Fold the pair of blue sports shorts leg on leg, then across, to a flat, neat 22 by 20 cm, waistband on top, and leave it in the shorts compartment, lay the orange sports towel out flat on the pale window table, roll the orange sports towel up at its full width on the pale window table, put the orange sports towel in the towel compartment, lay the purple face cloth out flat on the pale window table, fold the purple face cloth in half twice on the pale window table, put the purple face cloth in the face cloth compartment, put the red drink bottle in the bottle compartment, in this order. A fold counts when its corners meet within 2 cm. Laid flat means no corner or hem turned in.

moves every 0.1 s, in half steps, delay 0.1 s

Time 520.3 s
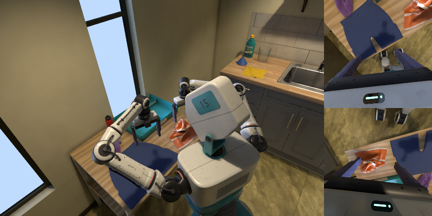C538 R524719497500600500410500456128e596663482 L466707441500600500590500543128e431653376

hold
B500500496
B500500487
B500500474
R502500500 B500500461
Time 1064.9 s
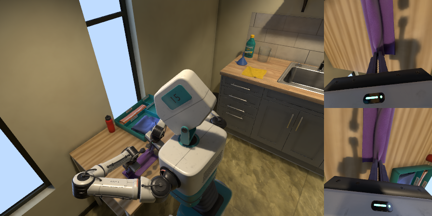C538 R462770473473593525430463561004e522680512 L427770434471593525569538438006e407681359

R510528490508500510500 L510530490506500508500e496518507
R511526488506500510500 L510526490506500508500e496520507
R513524489505500505500 L513524489505500505500e498520510
R512520491503500503500 L512522491503500505500
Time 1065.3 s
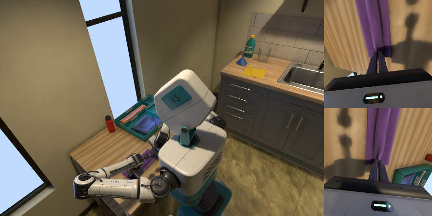C538 R464776471466589530433455559004e519684511 L429776432466589530567545441006e406686361

R508514494 L508514494
L503504497500500500500
R500500500
hold
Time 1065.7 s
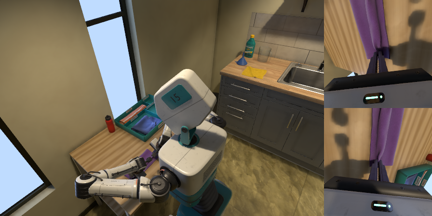C538 R466779469465589531434453559004e517686510 L431779430464588531566547441006e406688362

R500498502 L500500500
R495486503499500498500 L498488500499500498500
R490474506497500497500 L496476501495500495500
R488468509497500495500 L495470505496500493500
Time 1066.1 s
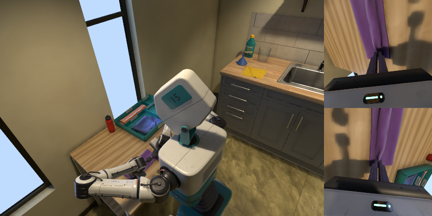C538 R466778469466589530433454559004e518685510 L431778430465589531566546441006e406687361

R487470511495500495500 L492470506496500493500
R487472511495500495500 L490472506494500492500
R485474513495500495500 L490474510493500494500
R482474514493500494500 L485476513493500494500
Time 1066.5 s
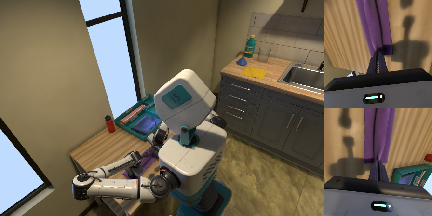C538 R463772472470591527431459560004e521681512 L430772431470592527569540439006e407682358

R482474516494500492500 L482476516494500492500
R481478518494500492500 L479476518494500492500
R479480518494500492500 L477478519496500493500
R479484518494500492500 L479484520494500492500
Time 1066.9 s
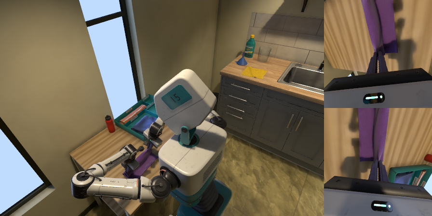C538 R459766475475594522430466562004e524678513 L426766435475594522570533437006e407678358

R477484519494500492500 L477486519492500492500
R477486521492500492500 L477486521492500492500
R477488521492500490500 L476486523494500492500
R477492521492500490500 L474490523494500492500
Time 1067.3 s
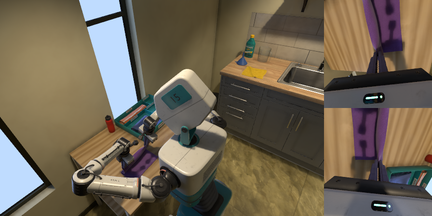C538 R454762480481597517428474564004e524678513 L421763439481597517572525436006e408677360

R477494521492500492500 L475496521492500492500e503496523
R475498521494500492500e487504493 L477500521492500492500e504498526
R477504521494500492500e484506490 L477502521494500492500e501504523
R477508521494500492500 L475508521496500493500e500512527
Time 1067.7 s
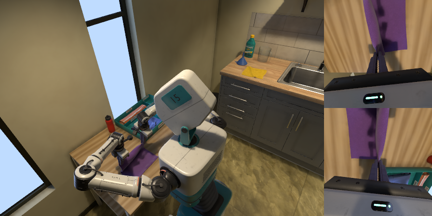C538 R449761484488599511426483565004e522679512 L415761444488599511574516434006e408676366

R477512519495500495500 L477512519495500495500e501510529
R485508513497500497500 L485508513
hold
hold
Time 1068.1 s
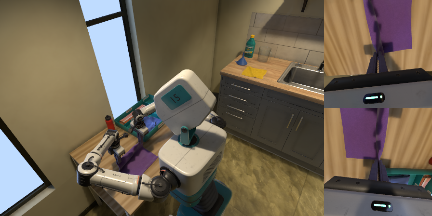C538 R444763488492599507425489566004e518682510 L411763448492599507574510434006e408678371

L500500500500500500500
hold
hold
hold
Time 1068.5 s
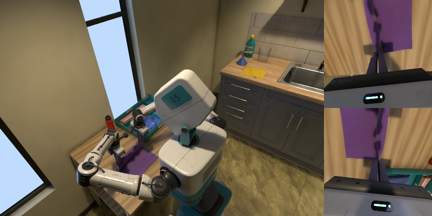C538 R444763488492599507425489566004e519682510 L411763448492599507574511434006e408678371

hold
R504488499503500503500 L510490494503500503500
R509478496506500508500 L518482486506498508500
R512482493508500508500 L521486482508498508500
R515492489507500506500 L522494483506500508500
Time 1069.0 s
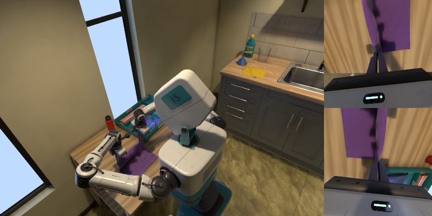C538 R445760488488599511426484565004e520680511 L413761446488599511574516435006e408677368

R520498484505500505500 L521500480504500507500
R525500481504500507500 L521500480505500505500
R526500477504500507500 L523500481505500505500
R526500477505500505500 L523500481505500505500
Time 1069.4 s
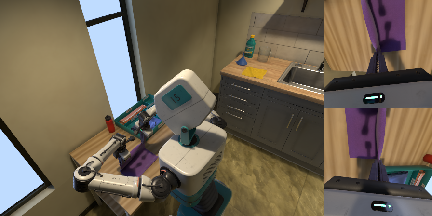C538 R450759484483597515427477564004e524677512 L418760442483597515573523436006e408676363

R523504479507500506500 L521504480505500505500
R521506480507502506500 L521506480504500507500
R521510480505500505500 L521510482504500507500e500498492
R522514483505500505500 L520514484505500505500e500498492
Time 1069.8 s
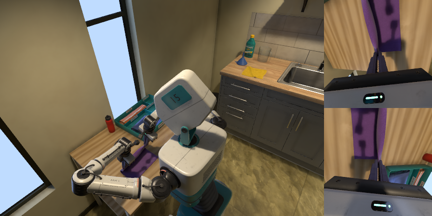C538 R455760479478596520429471564004e525676513 L423761438478596519572529437006e408676359

R521518482506500508500 L518516484505500505500
R518518484506500508500 L518516484507500506500
R518520484505500505500 L518520484507500506500
R518522486505500505500 L516520485504500507500
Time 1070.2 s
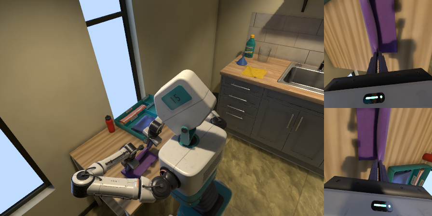C538 R460764475473593524430464562004e525676513 L427765434474594524570535438006e408676358

R515524487506500508500 L513522487504500507500
R513524487506500508500e482506490 L513524489505500505500
R513526489505500505500 L512526491505500505500
R510528490505500503500 L510526490503500505500
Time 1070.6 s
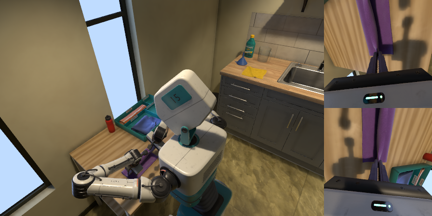C538 R463769472469591528432458560004e522678512 L430770431469591527569541440006e407680358

R508528494503500503500 L510526492503500503500
R508528494503500505500 L508528494503500503500
R508530494 L506528493
R503528497 L505526497
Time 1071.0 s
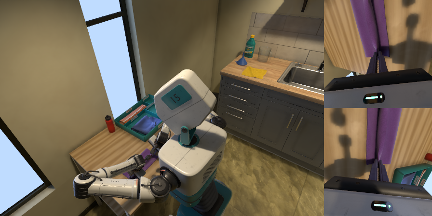C538 R465776470467589530433455559004e519682510 L432776429467590529567544441006e406684361

R502518500 L502516499502500500500
hold
hold
hold
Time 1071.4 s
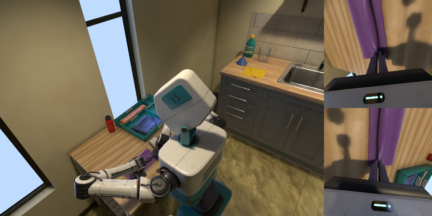C538 R465779470466589530433455559004e518685510 L432779429466589530567545441006e406687361

R500500500502500500512 L498502501500500502510
R498500500502498500522 L498500501500500502520
R495498503 L497498503
R494496507500500500500 L495496505
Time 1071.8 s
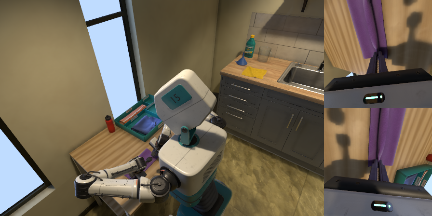C538 R465779470466589530433454558010e517685510 L432779429466589530567546441006e406687362

R492496506498500500500 L493496504498500500500
R495496503497500497500 L495496505497500497500
R500496498494500492500 L500496500494500492500
R507496496489500487500 L506498493489500487500e503482497
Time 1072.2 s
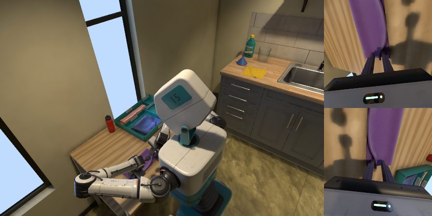C538 R464778471468590529432457559026e519684511 L431778430467590528568543440026e406686362

R512498491485500484500 L510500490485500484500e502478499
R516500485484500482500 L515500487484500482500
R516502485482500479500 L518500484482500479500
R519502482482500479500 L518500484482500479500
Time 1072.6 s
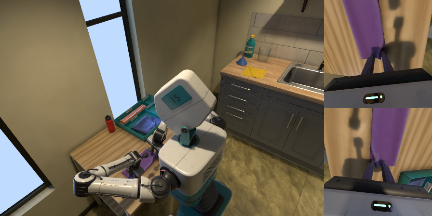C538 R467778469480596518428473563026e521683512 L434778428479596517572527436026e407682361

R521500482486500482500e503498503 L520500484486500482500
R520498484487500487500 L520500484487502487500
R518496484488500489500 L518498484488500489500
R516494485490500490500 L518492486490500490500
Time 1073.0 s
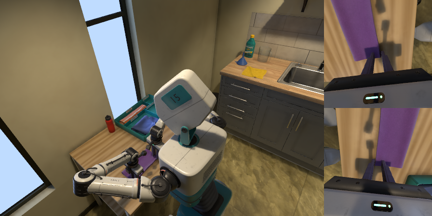C538 R471778465492599507425490566026e523683513 L438778424492599506574510434026e407681361

R513484489494500490500 L513482489492500490500
R508474494494500492500 L506474491494500492500
R500466498495500495500 L500466498495500495500
R497464503497500495500 L497464503
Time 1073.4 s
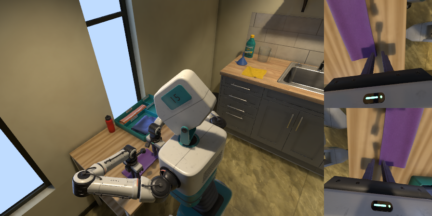C538 R474773463498600501425498566026e524683514 L441773422498600501575502433026e407680360

R497476503 L495478503499500498500
L498494501
hold
hold
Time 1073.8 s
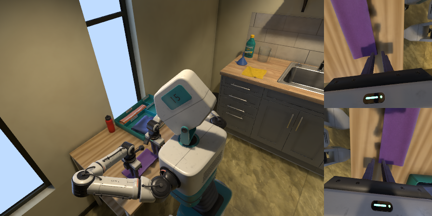C538 R473769463500600500425500566026e525681514 L440769422500600500575500434026e408678359

R494490501500514500503 L492490490500500502504
R489480502500528500504 L484478480501500502507
R487478501500532500500 L483472478e505486460
R487480501500532500507 L482474479502500500505
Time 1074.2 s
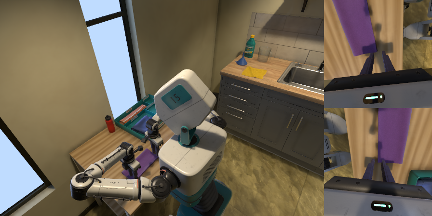C538 R472766464500600500434500576030e524680514 L438766420499600501575501434033e408677355

R490480500500530500500 L482476479501500502500
R488482499500530500500 L480478479501500502503
R488484499500532500500 L480480479
R488488497500532500503e494488492 L480482479500500502500
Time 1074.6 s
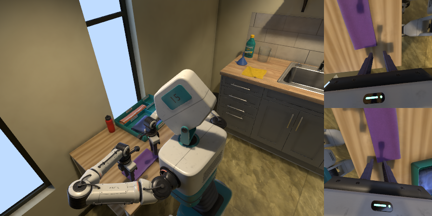C538 R469762464500600500455500589033e524677512 L434761415498600502575503433039e409676346

R486492497500530500500e492486490 L478482480
R486496497500530500500 L478484480
R486498497500530500500 L478486480
R486498497500532500500 L478486480
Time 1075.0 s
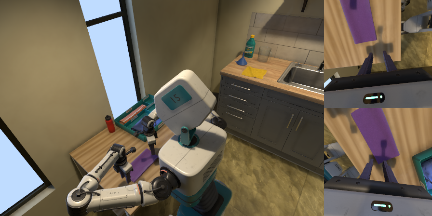C538 R467761463500600500474500597036e522675511 L429757411497600502575504433039e411676339

R487498495500532500500 L478486480
R487498495500530500503 L476486480501500502500
R485498494500530500500 L476488478e512502468
R485498494500530500504 L478488479
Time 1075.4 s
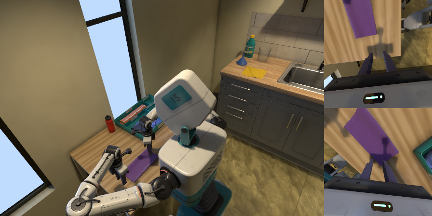C538 R463760462500600500501500600036e519674509 L424754406496600503575505434039e412678332

R485500494500530500500 L476488480
R485500494500532500505 L476488480
R483498494500532500500 L475488482
R483498492502530500500 L473490482
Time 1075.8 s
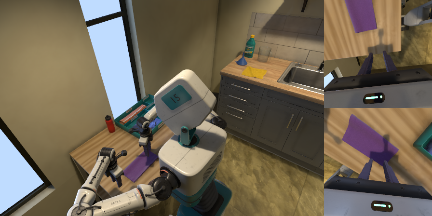C538 R460760461501600500526500597041e517674506 L419751401496600503574505433039e415679325

R483500492501530502500 L474492480
R483500492500530502500 L474492480
R481498494500530500500 L473492482
R481498494500532500503 L473494482
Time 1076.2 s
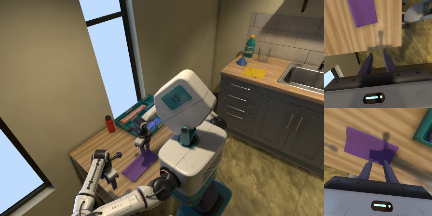C538 R456760459500600500548500588041e514673504 L413749397497600503575505433039e417682320

R482500490500532500500 L472496479501498502500
R482500490500528500500 L475496482
R489500495500516500500 L484498488
hold
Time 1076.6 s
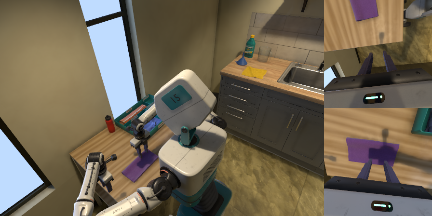C538 R452759457500600500566499575044e510673500 L407748393496600504575506434039e419684316

hold
hold
hold
hold
R515494522 L506502512498514500503
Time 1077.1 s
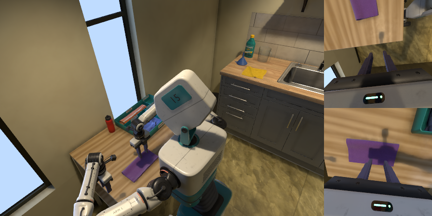C538 R452760457500600500566500575044e510673500 L407748393495600504575506434039e419684316

R528490546 L509504523499526498500
R534490555 L510504527497530497500e487478528
R535490553 L511504525496532499500
R533490553500500500500e548488532 L511504525498530500500
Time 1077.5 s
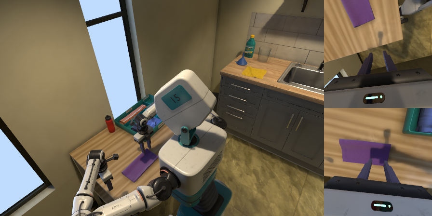C538 R458758466500600500566500575044e517672506 L409749397497600502561503421042e417682320

R533490551 L511506525499530498500
R534492549 L510508527499530498500
R534494549 L511508525499530498500
R534492549 L511508525498530500500
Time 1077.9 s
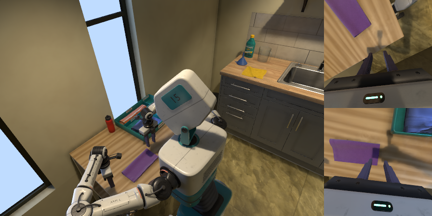C538 R465756478499600500566500575044e528670513 L411751403499600501541501409042e414678327

R532492546 L513508525498530500503
R533496545 L513508525500530498500
R533496545500502500500 L511508525502530499500
R531496542 L511508525502530500500
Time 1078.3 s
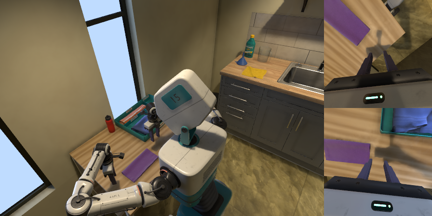C538 R473754488500600500566500575044e539671518 L414752409500600500518500402044e412677334

R530496540500500500500 L513510525502530500500
R528496539 L512512527502530499500
R528496539498500501500 L512510527502530499500
R530498538 L513512525504530501500
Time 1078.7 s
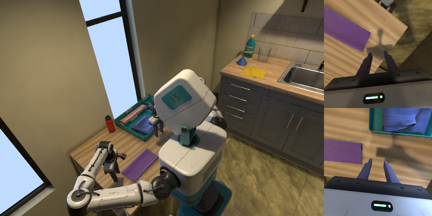C538 R479753497499600499567501575044e549672521 L416755415501600501495501400045e410677339

R530498538e542500506 L513512525504530501500e497496522
R530496538 L513514525502530499500
R530496538500500500500 L513514525502530499500
R530498540 L513516525502530500500
